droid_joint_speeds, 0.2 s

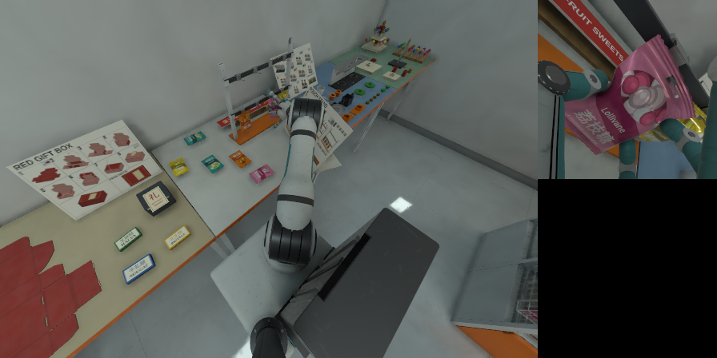R joints 53 62 68 108 40 -40, 695 -577 141, 92 -19 -34, -21 -98 0, 67, tips 0 -41 147, 109 -35 133, 24 34 147, -25 34 147, -111 -35 131. Torso joints 643. Base. Camera -5 134 799, 42 -39 -82, -68 -73 0

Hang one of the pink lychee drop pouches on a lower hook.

[-0.06, 0.11, -0.19, -0.03, -0.07, 0.09, 0.59, 0.000, 0.000, 0.000, 0.000, 0.000, 0.000, 0.000, 0.000, 0.000, 0.000, 0.000, 0.000, 0.000, 0.000, 0.000, 0.000, 0.000, 0.000, 0.00]
